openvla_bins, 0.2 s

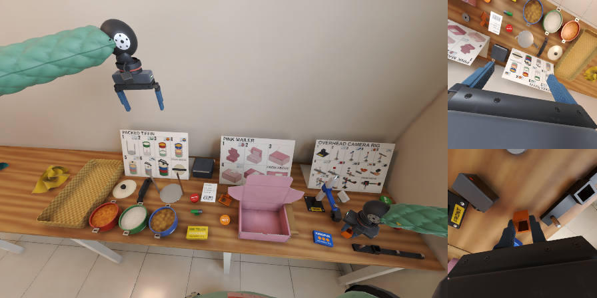R 589 392 770, -1 72 69, 71 49 -51, 29. L -289 -154 595, 0 73 69, -100 5 -5, 110. Base. Camera 864, 0 -72 -69

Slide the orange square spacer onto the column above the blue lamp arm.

126 106 116 128 122 120 1 128 128 128 128 128 128 255 128 128 128
